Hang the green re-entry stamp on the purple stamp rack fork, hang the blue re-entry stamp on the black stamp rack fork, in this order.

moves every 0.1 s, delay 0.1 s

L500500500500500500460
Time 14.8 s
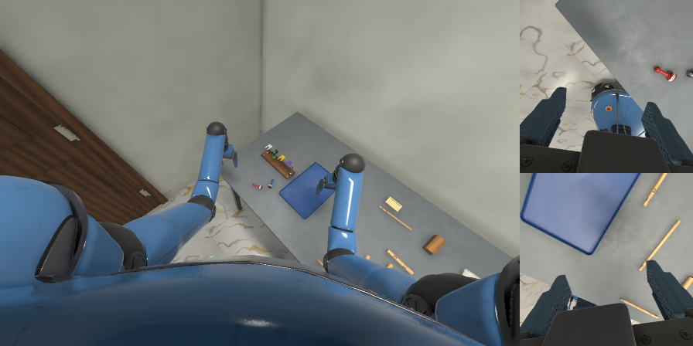C559 R579685336500600500599500486094e561650262 L458691381500600500599500486094e452640301

L505498503503502500460
L514495507507505499460
L522493511510508498460
L526492514513510497467
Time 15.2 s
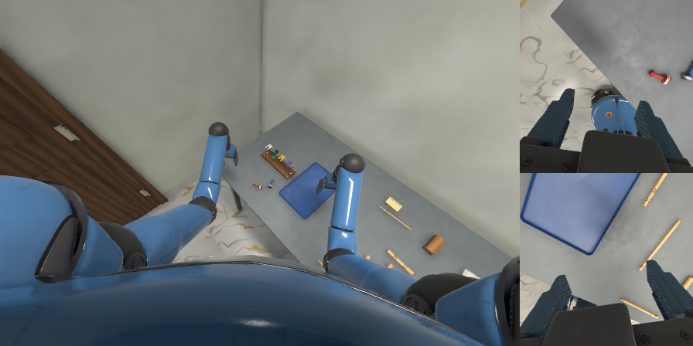C559 R579685337500600500599500486094e561650262 L464689384502600509598500479061e454641300

L529492515514511496500
L529491516515511495500
L529491516515511495500
L529492515514510494500
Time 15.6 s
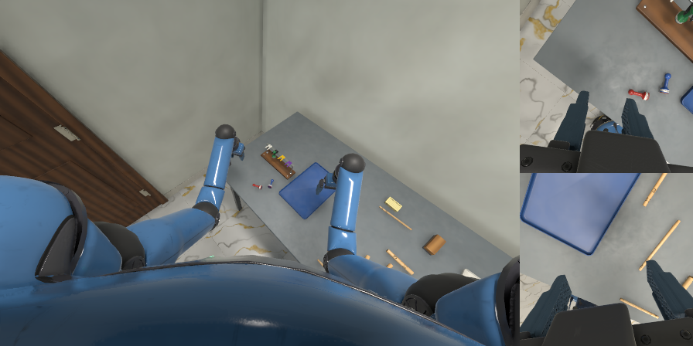C559 R579685337500600500599500486094e561650262 L475686390510596527594500465043e456643297

L530491515513510493500
L529490515513511493500
L529491515514511493500
L530491515513511492500
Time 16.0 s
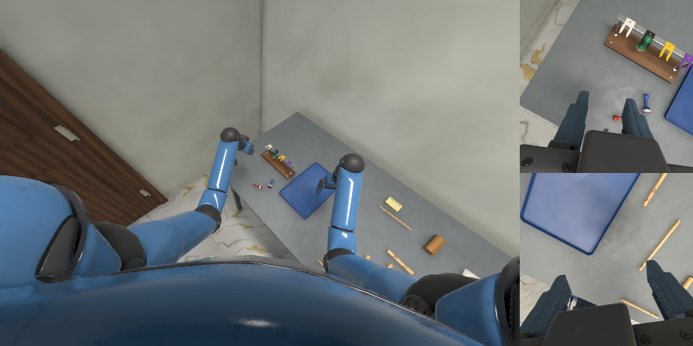C559 R579685337500600500599500486094e561650262 L488682397525587543586500450043e457644294

L530491515512511491500
L529491516512511491500
L529491515512510491500
L529490515512510490500
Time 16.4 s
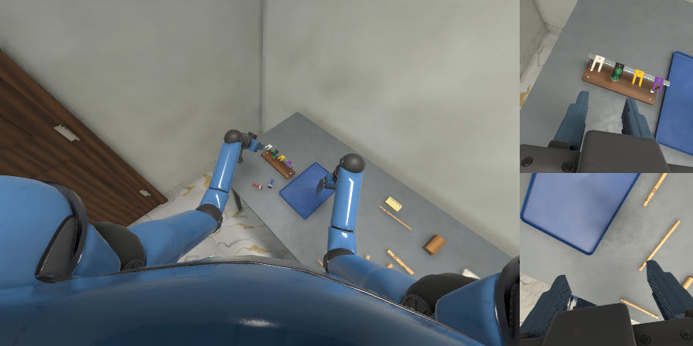C559 R579685337500600500599500486094e561650262 L501679403543574552577500436043e458643295

L527491514511510490500
L524493512509509491500
L516495508506507494500
L507497503502503497500
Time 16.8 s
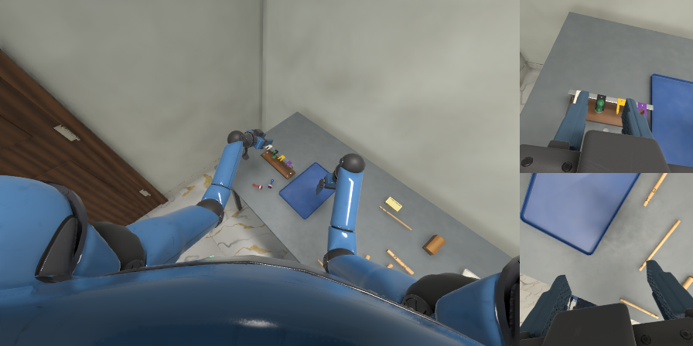C559 R579685337500600500599500486094e561650262 L513675409560559555567500426043e459641299

hold
hold
hold
hold
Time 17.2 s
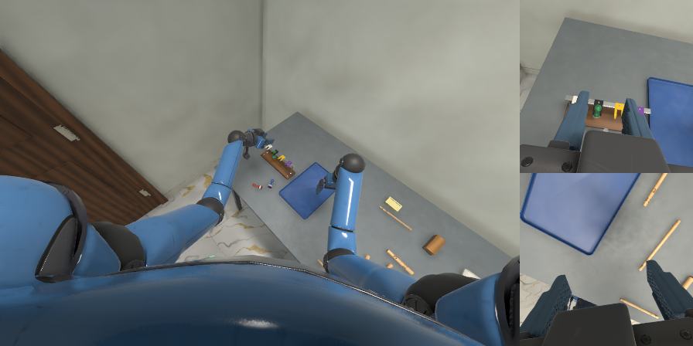C559 R579685337500600500599500486094e561650262 L514675410561557554566500425043e459641300

hold
R500503500e500504500 L500503500e500504500
R500509500e500509500 L500509500e500509500
R500514499e500515500 L500515500e500515500
R500519500e500519500 L500519500e500519500
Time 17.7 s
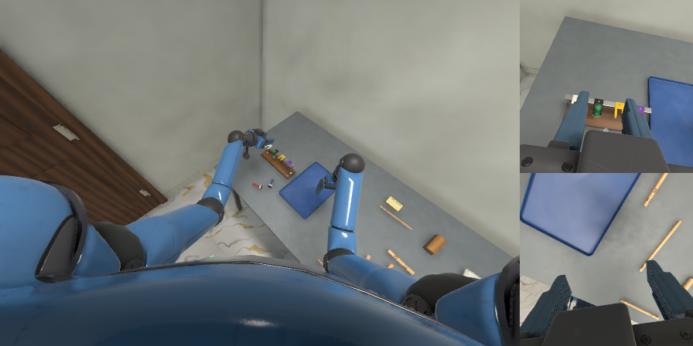C559 R579685337500600500599500486094e561650262 L514675409561557554566500425043e459641300

R500524500e500521499 L500523500e500521499
R500526500e500521498 L500526500e500521500
R500523500e500521499 L500524500e500521500
R500520500e500521500 L500520500e500521499
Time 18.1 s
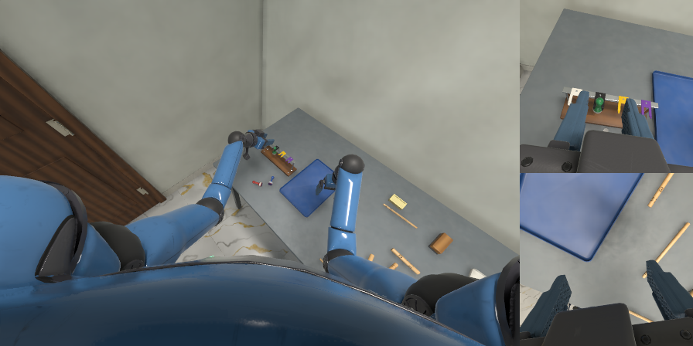C559 R579687336500600500599500486094e561650262 L514676409561557554566500425043e459641300

R500519500e500520500 L500519499e500521499
R500520499e500520500 L500520499e500520499
R500519499e500520500 L500519500e500520500
R500519500e500520500 L500518500e500520500
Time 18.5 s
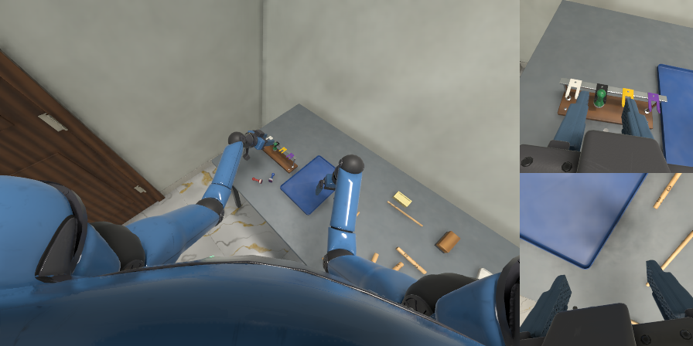C559 R579687336500600500599500486094e561651262 L514677409561557554566500425043e459642300

R500519500e500520500 L499519500e500520500
R500520500e500520500 L499520500e500520500
R500519500e500520500 L500520500e500520500
R500519500e500520500 L500519500e500520500
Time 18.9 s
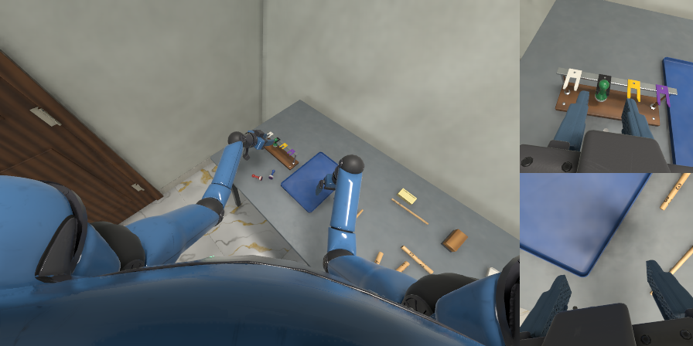C559 R579687336500600500599500486094e561650262 L514676409561557554566500425043e459641300

R500519500e500520500 L500519500e500520500
R500520500e500520500 L500519500e500520500
R500519500e500520500 L500519500e500520500
R500517500e500520500 L500517500e500521499
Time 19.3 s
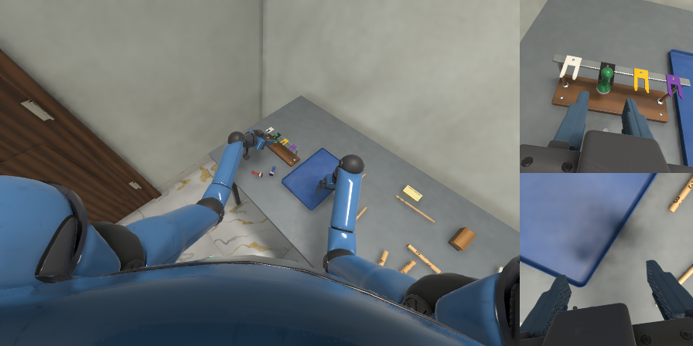C559 R579687337500600500599500486094e561650262 L514676409561557554566500425043e459641300

R499513499e500519501 L500513499e500520499
R500506499e500511501 L500507499e500512499
R500501500
hold
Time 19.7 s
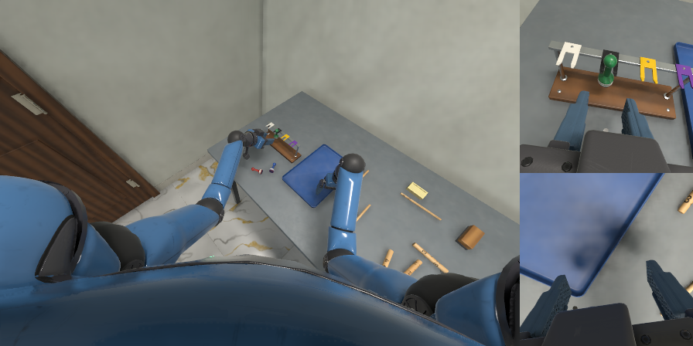C559 R579685336500600500599500486094e561650262 L514675409561557554566500425043e459641299

hold
L500500500
hold
L503503503
L508508508
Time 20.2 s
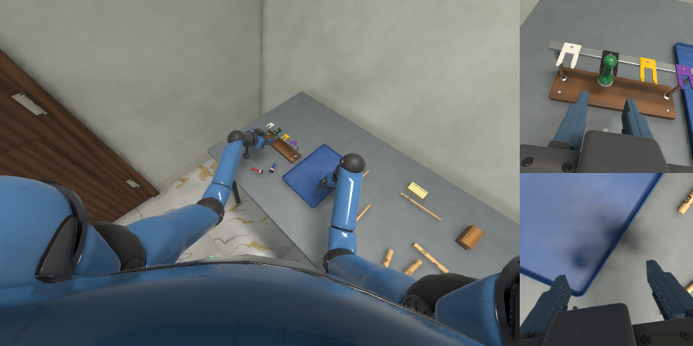C559 R579685337500600500599500486094e561650262 L514675409561557554566500425043e459641300

L513512513
L515515516
L515515515
L514513512
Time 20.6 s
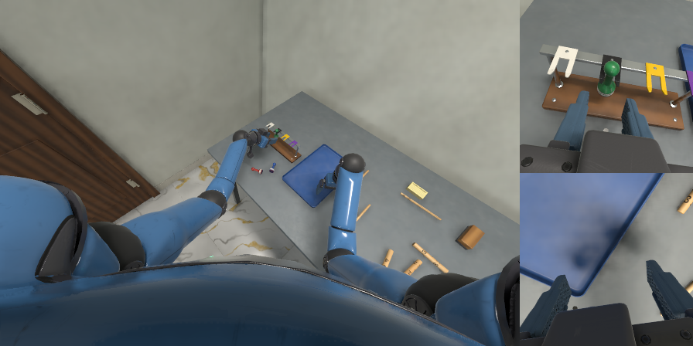C559 R579685337500600500599500486094e561650262 L519680415562557554566500425043e462636306

L511510509
L507507507
L503504504
L501501501
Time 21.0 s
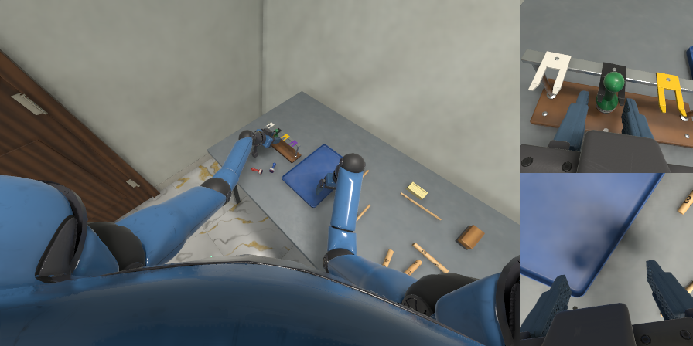C559 R579685336500600500599500486094e561650262 L524684419562557554566500425043e466630313

hold
L500500499500500500470
hold
hold
hold
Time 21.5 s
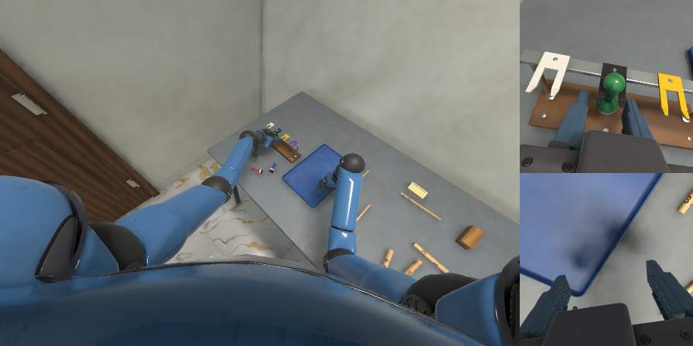C559 R579685337500600500599500486094e561650262 L524685420561557554566500425043e466629314

hold
hold
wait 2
L499497499
L497495498
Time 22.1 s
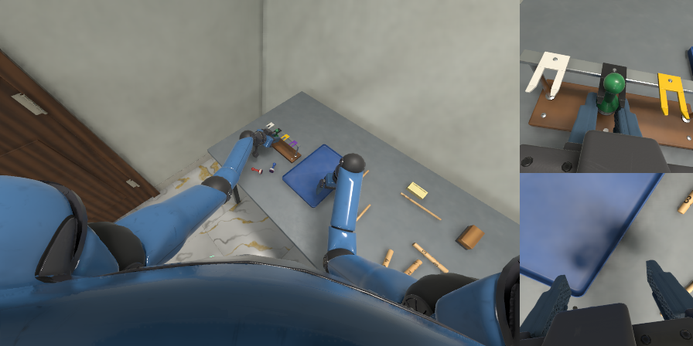C559 R579685337500600500599500486094e561650262 L524685419561557554566500425024e466629314

L493495494
L489498490
L487499489
L488499488
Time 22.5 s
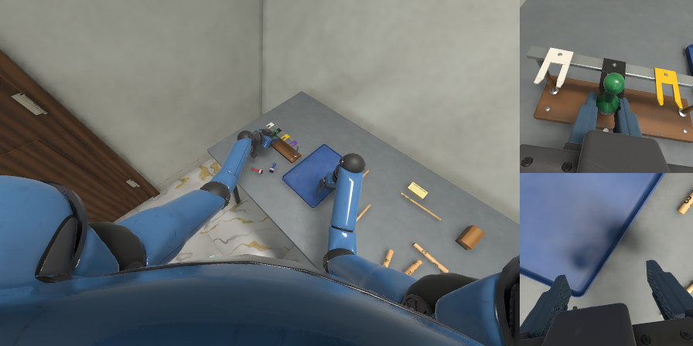C559 R579685336500600500599500486094e561650262 L521683417561557554566500425024e464633310

L493500484
L500500479
L514500475
L526500473
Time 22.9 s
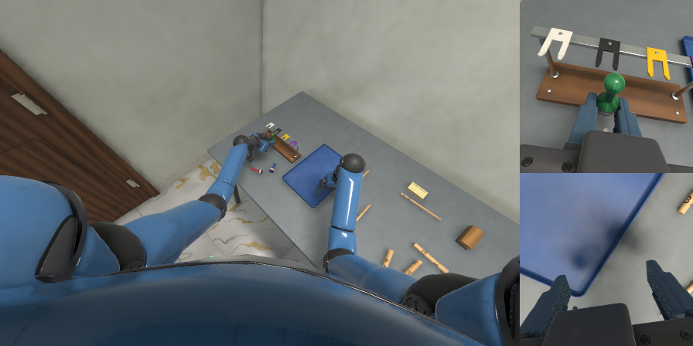C559 R579685336500600500599500486094e561650262 L518683410561557554566500425024e462639301

L531500472
L531500473
L527500477
L521499482
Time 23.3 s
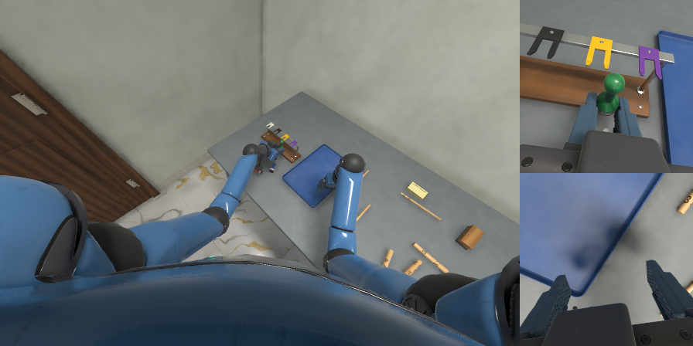C559 R579685337500600500599500486094e561650262 L530683398561558554566500425024e464644292

L511500489
hold
hold
L500500500
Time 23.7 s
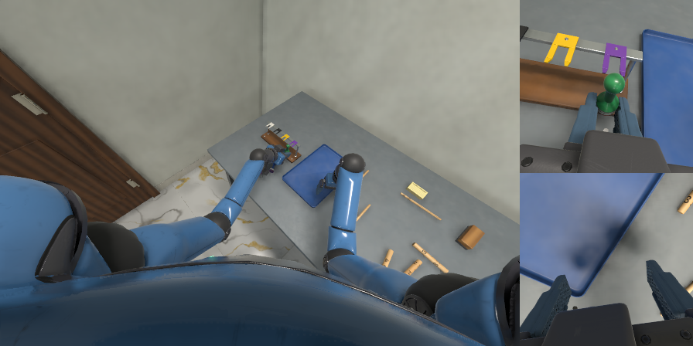C559 R579685337500600500599500486094e561650262 L536683393561557554566500425024e465645289

L501500501
L504500503501500500500
L506500505
L508500507
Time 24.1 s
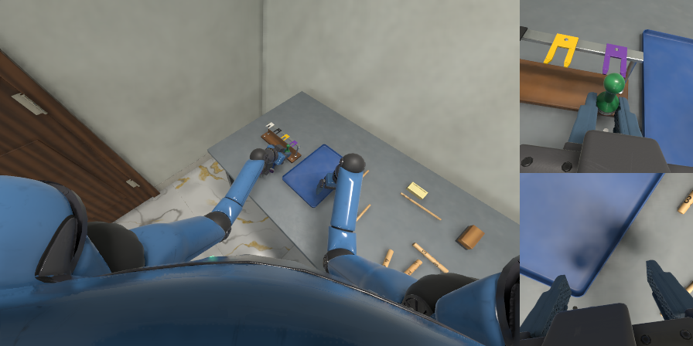C559 R579685337500600500599500486094e561650262 L537684393561557555566500425024e466645290

L508500507
L507500507
L507499507
L506501505
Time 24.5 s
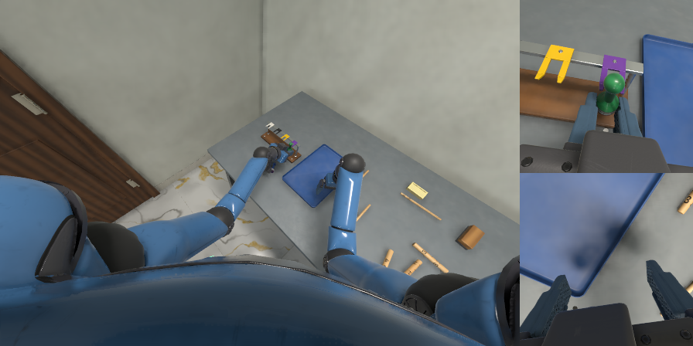C559 R579685336500600500599500486094e561650262 L540684397561557555566500425024e468642293

L505501504
L503502503
L502503501500500500516
hold
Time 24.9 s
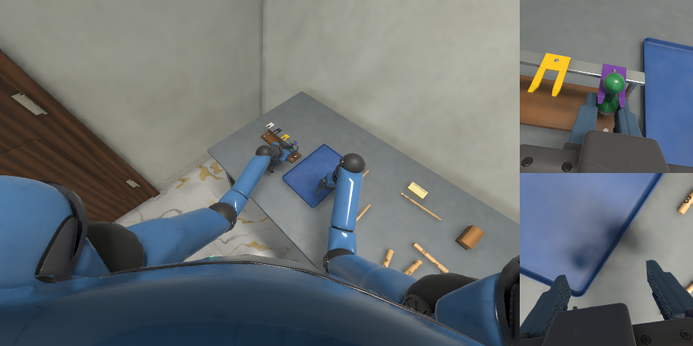C559 R579685336500600500599500486094e561650262 L542684399561557555566500425024e470641296

hold
hold
L500500500
hold
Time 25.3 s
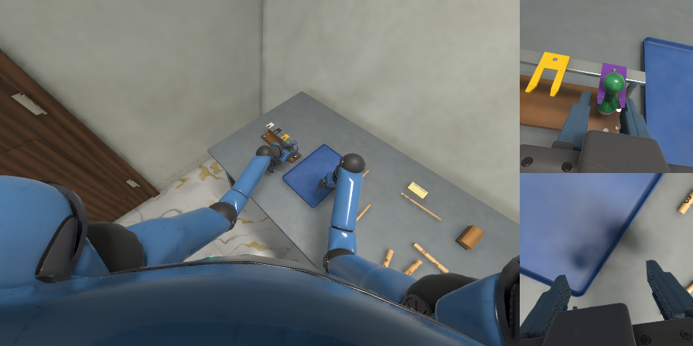C559 R579685337500600500599500486094e561650262 L543685399561557555566500425040e470640296

hold
hold
L494497495
L488493490
L483491485
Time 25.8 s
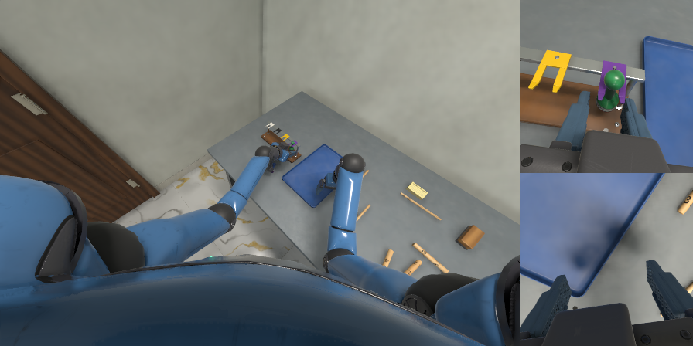C559 R579685336500600500599500486094e561650262 L540684396561557555566501425040e468642293

L481490483498500501500
L482493483494498505500
R500500500 L484497486491495510496
L487501489489493512500
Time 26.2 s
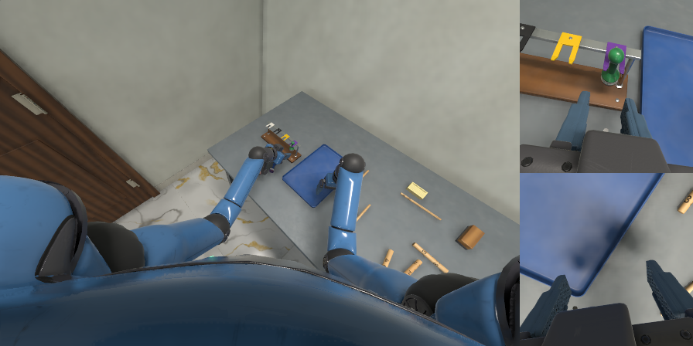C559 R579685337500600500599500486094e561650262 L533681390557563553568500427040e465645288

L490502491488492512500
L492503492488492511500
L492503493487493511500
L492503493487493511500
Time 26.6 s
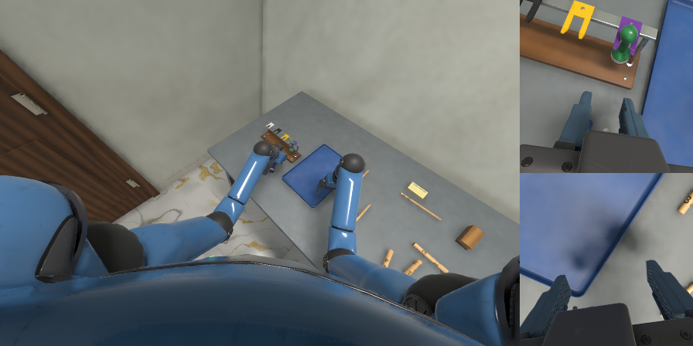C559 R579685337500600500599500486094e561650262 L528682386539580545576500435036e467644289

L492503493487493510500
L492504493486493510500
L492503493486493510500
L492503492486493509500
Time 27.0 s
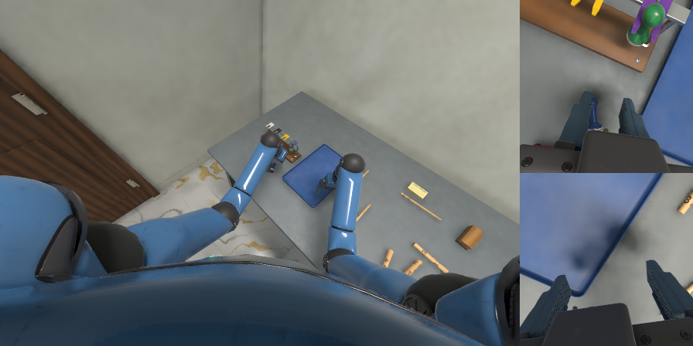C559 R579685337500600500599500486094e561650262 L524684383519594529583500445036e473639297

L492503492486493509500
L492503492485493509500
L492502492485493508500
L492502493485493507500
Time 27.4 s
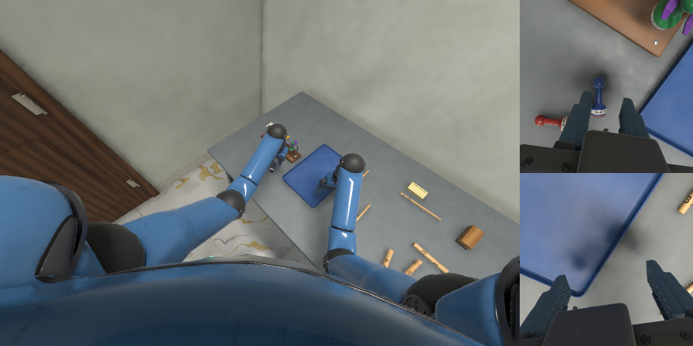C559 R579685337500600500599500486094e561650262 L521685380505599511588500453036e477634303

L492502492485493507500
L492502492486494507500
L494502493487494505500
L497501496492496503500
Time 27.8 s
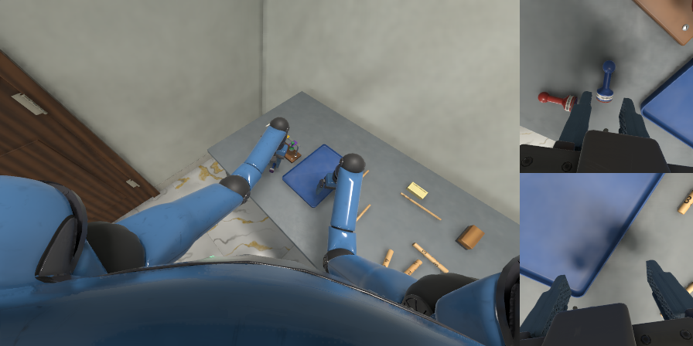C559 R579685337500600500599500486094e561650262 L518686376495599489592500462036e481625312

hold
L499499499
hold
hold
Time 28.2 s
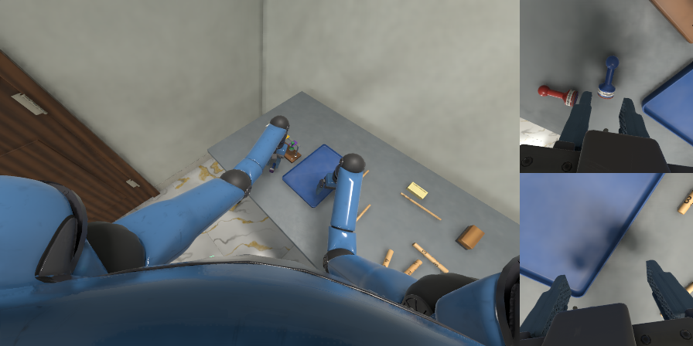C559 R579685337500600500599500486094e561650262 L517686375494599484593500464036e482622315

L499509499
L499519497500499500500
L499522496
L499520496
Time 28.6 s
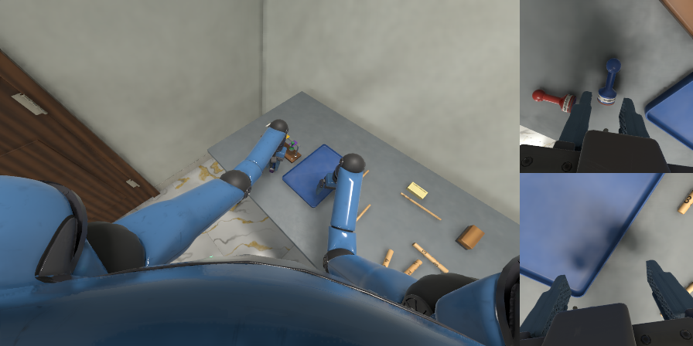C559 R579685337500600500599500486094e561650262 L517692375494599484594500465036e482622315

L499516497
L499511498
hold
L500501500
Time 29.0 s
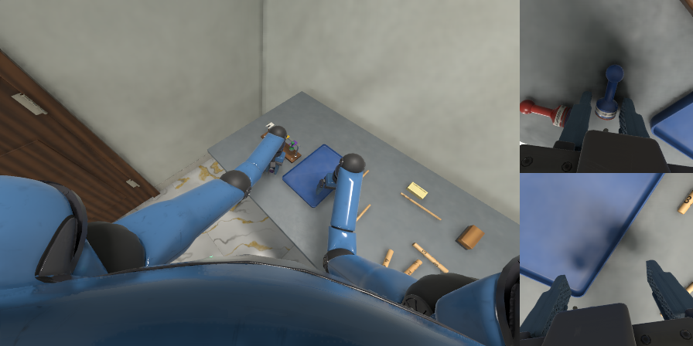C559 R579685337500600500599500486094e561650262 L516698373494599484594500465036e482623315

L500500500500500500477
hold
hold
hold
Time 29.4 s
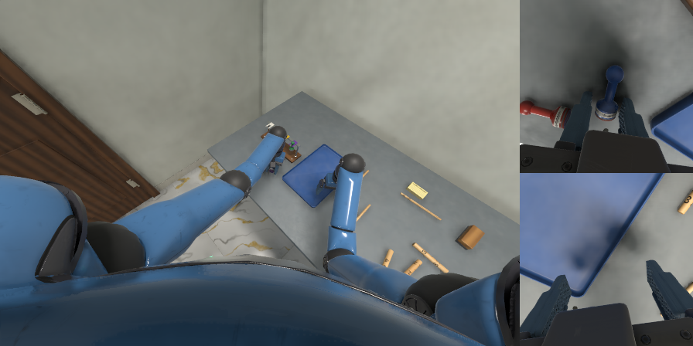C559 R579685337500600500599500486094e561650262 L516698374494599484594500465028e482622315

hold
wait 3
L500490501
L500480503501501499500
L499478508506503497500
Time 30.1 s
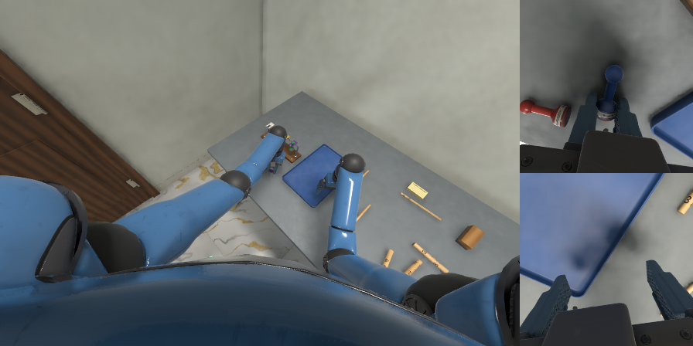C559 R579685336500600500599500486094e561650262 L516695374494599484594500465024e481624314

L498481512511505495500
L498487515515506494500
L497493516516506493500
L497496516516506493500
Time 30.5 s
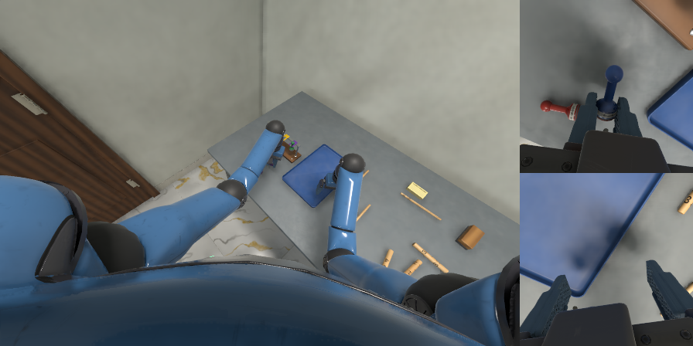C559 R579685337500600500599500486094e561650262 L516688379500600499591500459024e478630309

L498497517516506492500
L498497516515507492500
L498496516515507491500
L498496516515506491500
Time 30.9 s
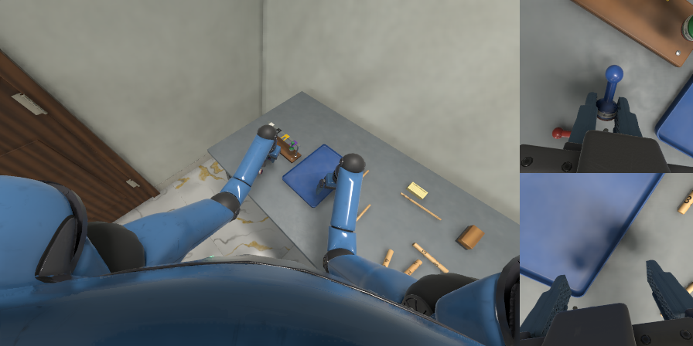C559 R579685337500600500599500486094e561650262 L515687386513597522587500450024e472637302

L498496516515506491500
L498496516515506490500
L498496515515507489500
L497496515514506489500
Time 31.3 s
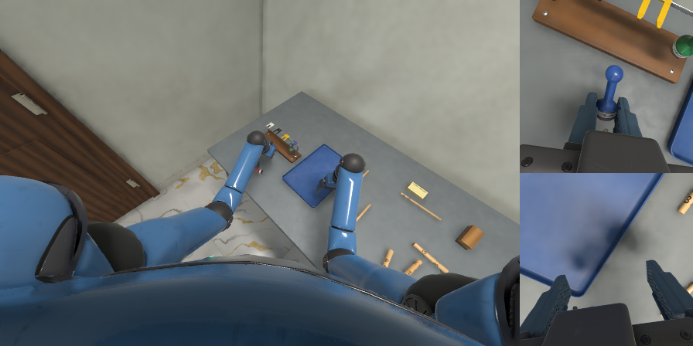C559 R579685337500600500599500486094e561650262 L514685394532585543581500441024e465643295

L498496515514506489500
L498496515513507489500
L498496515513507489500
L498496515513506488500
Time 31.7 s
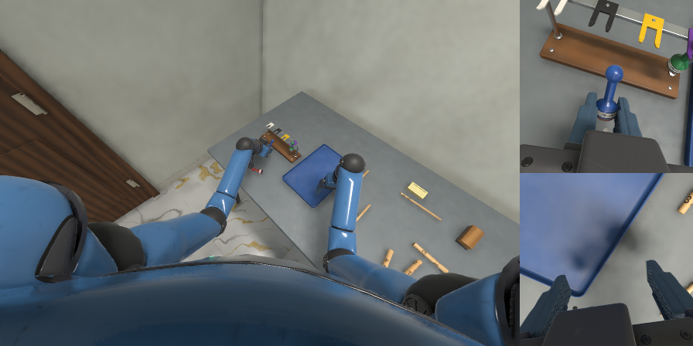C559 R579685337500600500599500486094e561650262 L513683400547570553575500434024e461644293

L498496515513506488500
L497496515512506488500
L497496513510506489500
L498497507506503493500
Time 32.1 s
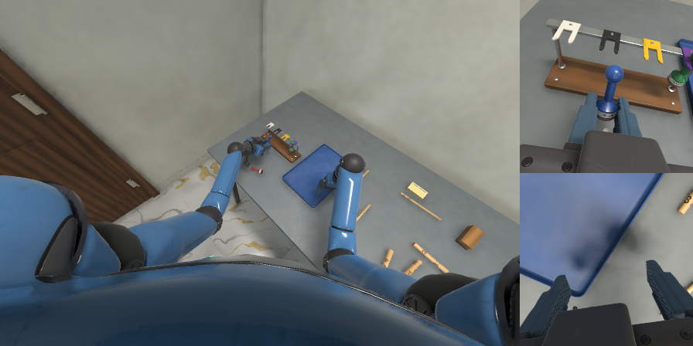C559 R579685337500600500599500486094e561650262 L512682407564549559568500427024e458644295

L500498503
hold
hold
hold
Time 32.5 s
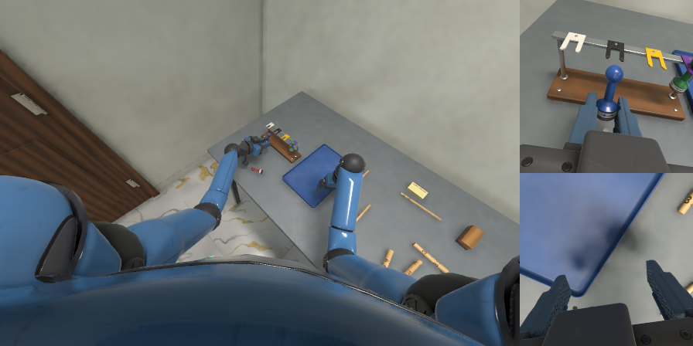C559 R579685336500600500599500486094e561650262 L512681409568542560566500425024e457643296

hold
L506500505
L512500510
L514499511
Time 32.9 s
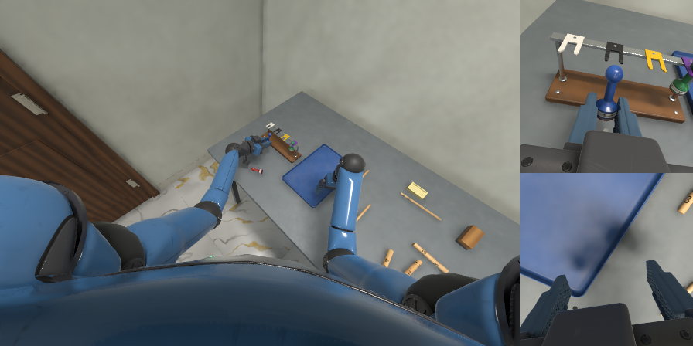C559 R579685337500600500599500486094e561650262 L514681411568542560566499425024e458642298

L512500509
L509499508
L508499507
L508499507
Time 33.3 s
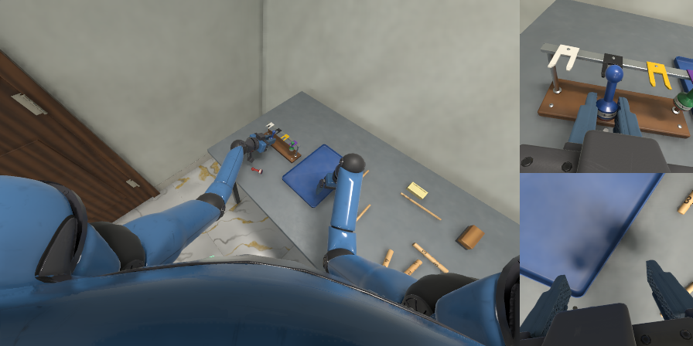C559 R579685336500600500599500486094e561650262 L519681415568542560566500425024e460638303

L507500506
L506501505
L505502504
L503502503
